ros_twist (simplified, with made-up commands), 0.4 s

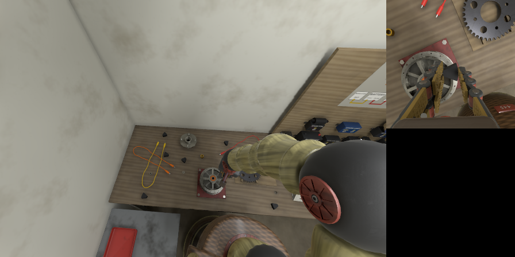R 356 147 160, 15 -3 -99, -11 -99 2, 27. Base. Camera 41 219 975, 53 20 -82, 35 -94 0

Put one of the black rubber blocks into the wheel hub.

twist: {linear: {x: -0.065, y: 0.043, z: -0.046}, angular: {x: 0.00, y: 0.00, z: 0.00}}
gripper: {position: 0.000}
cmd_vel: {linear: {x: 0.000, y: 0.000}, angular: {z: 0.000}}
